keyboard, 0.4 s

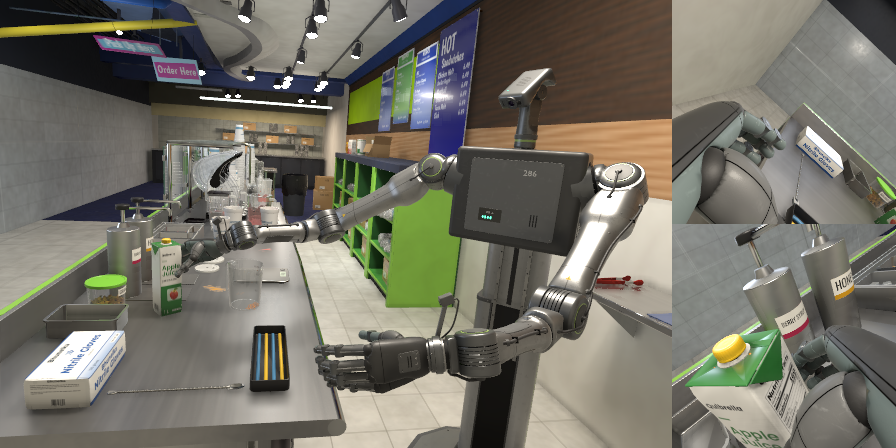R -495 417 1235, -59 56 -59, -71 0 70, 98, tips 18 -2 148, 25 114 149, 5 114 149, -15 115 145, -33 115 127. L 41 385 739, -69 25 68, 70 0 71, 105, tips 18 6 148, 25 -117 149, 5 -117 150, -15 -117 145, -33 -118 125. Camera 559, 1 19 98, 100 -6 0

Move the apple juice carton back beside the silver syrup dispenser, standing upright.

R> d28 r32 w28 z7 L> x1
